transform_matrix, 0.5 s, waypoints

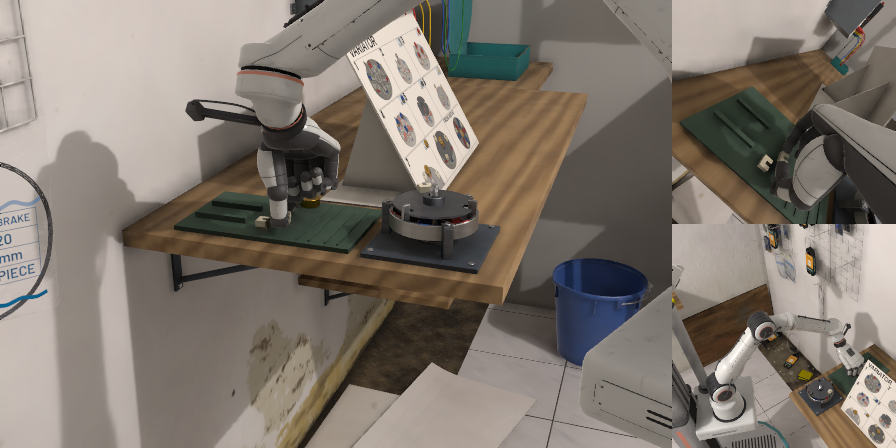R 731 90 10, -1 0 -100, 54 -84 0, 5, tips 25 46 153, 26 83 156, 9 62 102, -14 57 91, -30 55 82. Base. Camera -137 880 473, 65 -67 -37, -72 -69 -1
matrix: 0.840 0.542 -0.005 0.731 0.542 -0.840 -0.001 0.090 -0.005 -0.002 -1.000 0.010; gripper: 0.005; thumb: 0.025 0.046 0.153; index: 0.026 0.083 0.156; middle: 0.009 0.062 0.102; ring: -0.014 0.057 0.091; little: -0.030 0.055 0.082
base: 0.000 0.000 0.000

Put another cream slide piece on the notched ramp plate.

matrix: 0.851 0.525 0.037 0.698 0.524 -0.851 0.024 0.074 0.044 -0.001 -0.999 0.058; gripper: 0.000; thumb: 0.026 0.053 0.151; index: 0.027 0.076 0.153; middle: 0.009 0.062 0.093; ring: -0.014 0.058 0.083; little: -0.030 0.057 0.076
